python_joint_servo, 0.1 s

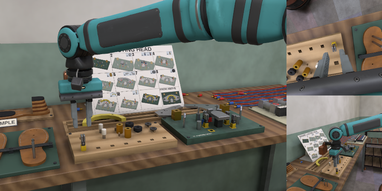R joints 23 8 93 0 78 32, 685 -269 86, 0 0 -100, 82 57 0, 26. Base. Camera 348 403 379, 23 -93 -28, -97 -24 2
arm.servo_j([0.406, 0.143, 1.630, -0.003, 1.363, 0.558])
arm.gripper.move(0.026)
base.move(0.000, 0.000, 0.000)

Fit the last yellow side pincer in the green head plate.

arm.servo_j([0.406, 0.142, 1.642, -0.003, 1.350, 0.558])
